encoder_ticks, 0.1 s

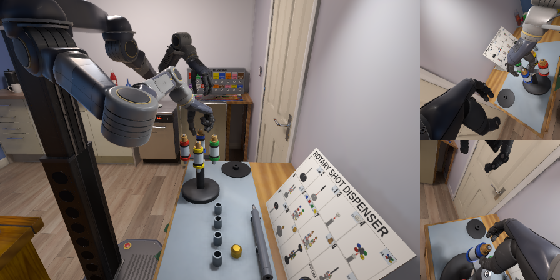R joints 28 69 -96 112 37 -67 52, 422 23 261, 4 2 -100, 80 60 4, 43, tips 15 18 125, 24 76 126, 7 76 125, -10 41 64, -22 39 59. L joints 64 56 -57 123 67 -96 5, 411 202 373, 0 0 -100, -83 56 0, 44, tips 15 -17 124, 24 -76 125, 6 -76 125, -10 -40 66, -22 -39 59. Torso joints 788. Base. Camera 485 -734 565, -3 91 -42, 100 4 0
2371,2830,959,3321,2475,1285,2643,43,15,18,125,24,76,126,7,76,125,-10,41,64,-22,39,59,2774,2687,1396,3442,2816,961,2106,44,15,-17,124,24,-76,125,6,-76,125,-10,-40,66,-22,-39,59,788,0,0,2048

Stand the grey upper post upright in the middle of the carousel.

2372,2859,983,3332,2510,1270,2644,43,16,17,125,24,76,126,7,75,125,-10,41,65,-22,39,59,2774,2686,1395,3443,2815,961,2105,44,15,-17,124,24,-76,125,6,-76,125,-10,-40,66,-21,-39,58,789,0,0,2048
